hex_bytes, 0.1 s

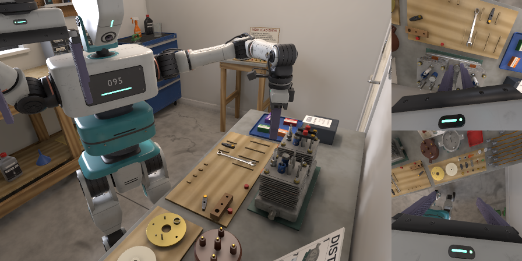R -289 192 448, 0 100 0, -84 0 -55, 128. L 240 448 735, 0 100 0, 21 0 98, 21. Base. Camera 652, -2 50 87, 100 5 0

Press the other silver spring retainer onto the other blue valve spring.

8008008008008008000007B06C67707F28118D7FFB800800800
